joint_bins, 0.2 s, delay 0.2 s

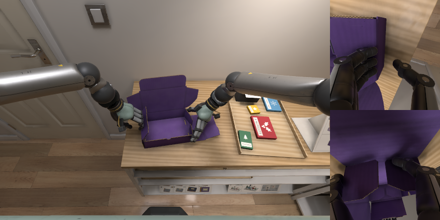R joints 80 34 -113 74 -44 32 -53, 542 -116 832, -18 56 -81, -98 -20 8, 126, tips 0 -89 136, 23 22 147, 0 85 139, -23 91 136. L joints 82 44 -100 104 -60 -2 65, 508 137 893, 5 -30 -95, -12 95 -30, 30, tips 0 24 145, 23 -23 146, 0 -23 147, -23 -22 147. Torso joints 787. Base. Head 0 53. Camera 126 0 1506, 60 0 -80, 0 -100 0

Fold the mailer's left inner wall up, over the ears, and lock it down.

128 128 128 128 128 128 128 255 128 128 128 128 128 128 128 128 128 128 128 128 109 142 135 125 162 148 110 60 128 128 128 128 128 128 128 128 128 128 127 128 128 128 128 128 128 128
